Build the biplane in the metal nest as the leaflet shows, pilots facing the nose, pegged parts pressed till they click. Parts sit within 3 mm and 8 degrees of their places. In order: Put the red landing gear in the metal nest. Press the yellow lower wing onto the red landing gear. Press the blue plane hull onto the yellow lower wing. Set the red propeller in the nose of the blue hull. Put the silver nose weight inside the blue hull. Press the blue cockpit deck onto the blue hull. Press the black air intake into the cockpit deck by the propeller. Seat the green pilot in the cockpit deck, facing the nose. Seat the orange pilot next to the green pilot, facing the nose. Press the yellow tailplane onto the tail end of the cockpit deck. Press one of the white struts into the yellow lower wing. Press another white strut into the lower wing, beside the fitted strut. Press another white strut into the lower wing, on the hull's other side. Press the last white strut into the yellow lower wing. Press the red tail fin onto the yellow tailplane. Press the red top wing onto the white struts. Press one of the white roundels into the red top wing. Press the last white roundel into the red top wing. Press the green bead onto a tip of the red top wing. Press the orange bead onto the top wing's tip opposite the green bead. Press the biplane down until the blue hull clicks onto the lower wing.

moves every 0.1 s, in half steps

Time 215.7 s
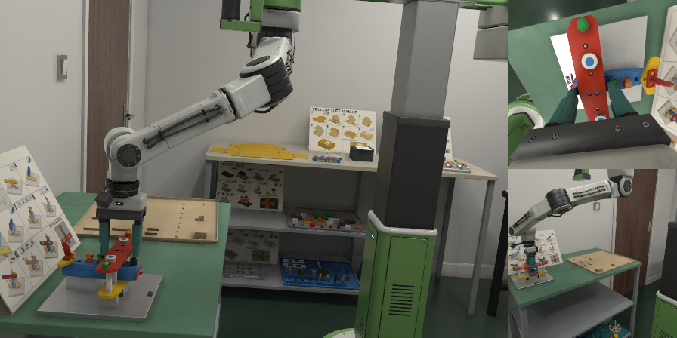C511 R438607527500600500400500499056e509511545

R501488502
R500476500500498500494
R497466500500488500500
R493466500500474500500e499476496
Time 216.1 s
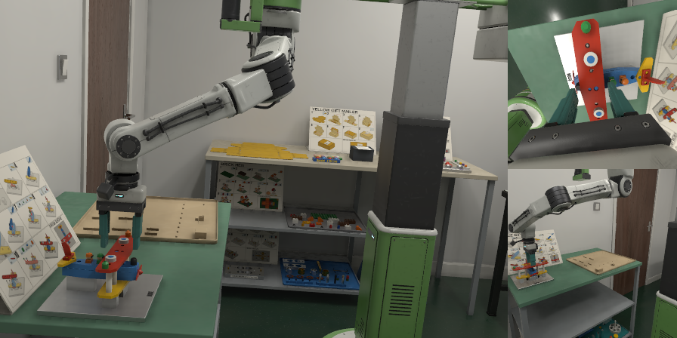C511 R437602528500600500400500493056e510508545

R488478501500454500500e493484497
R484492499500438500500e488496501
R483500500500428500500e484502502
R483500500500426500500e484502502
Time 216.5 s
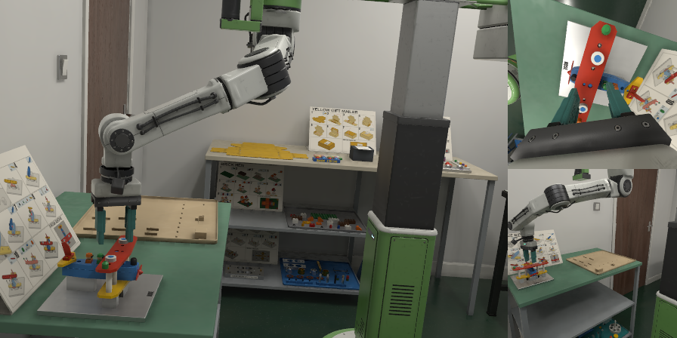C511 R434600528500600500414500450050e507506545

R483500500500426500500e484502502
R483500500500426500500e484500502
R483500500500426500500e484500502
R484498499500426500500e484502502
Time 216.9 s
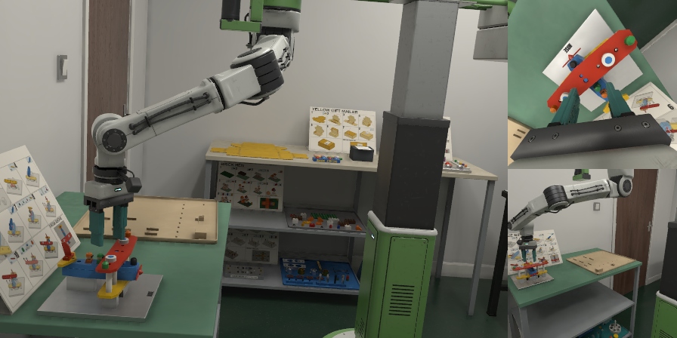C511 R431601527500600500452500412050e504507545

R483498500500428500500e485504503
R483500500500430500500e482502503
R486500501500444500500e487502502
R490500500500460500500e491500501
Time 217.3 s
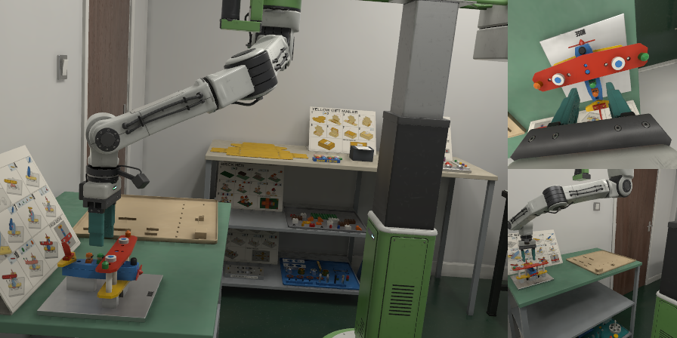C511 R427601527500600500495500400050e501507546

R496512501500480500500
R498528501
R501544502
R501552502
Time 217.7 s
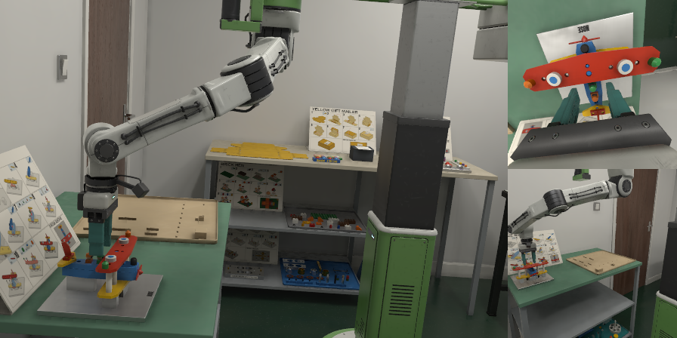C511 R427607527500600500501500400050e499511547

R502554499
R500554500
R500544500e488526511
R501530502500500500460e490514507
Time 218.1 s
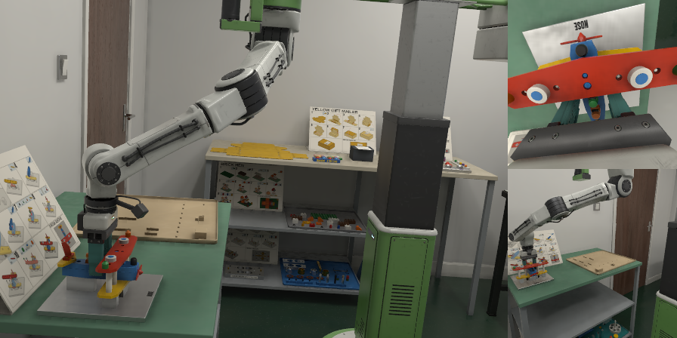C511 R427618527500600500501500400050e496518549

R500514500498500501460
R500504500500500500460
R500498500500500500500
R500498500500500500460
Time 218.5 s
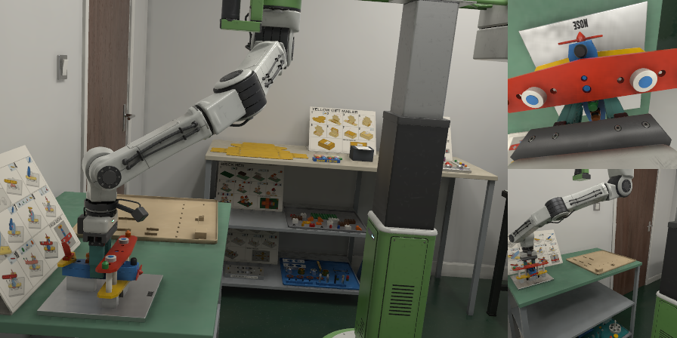C511 R427619527500600500501500400036e495519550

R500500500500500500462
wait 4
R500506500
R500514500
R500520500
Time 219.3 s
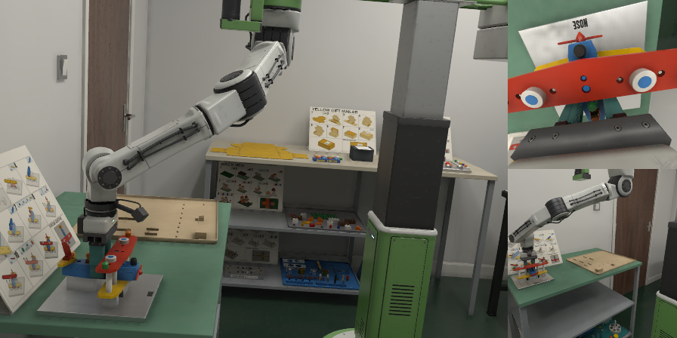C511 R427619527500600500501500400036e495520550

R501526502
R501528502
hold
hold
R501514502
